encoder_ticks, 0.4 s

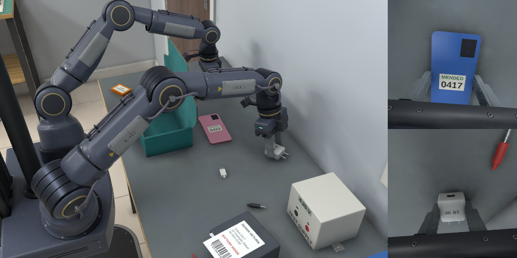R joints -23 63 -27 45 -9 72 70, 672 -144 25, 13 -21 -97, 85 53 0, 41. L joints 2 48 -1 60 -20 72 0, 609 267 19, -1 0 -100, 7 100 0, 71. Torso joints 379. Base. Camera 167 -925 810, 24 75 -61, 95 -32 -2
1787,2770,1739,2563,1944,2867,2843,41,2066,2593,2035,2734,1817,2869,2047,71,379,0,0,2048

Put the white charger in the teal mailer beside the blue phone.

1762,2675,1744,2593,1921,2930,2751,29,2072,2521,2050,2711,1808,2966,1936,59,379,0,0,2048
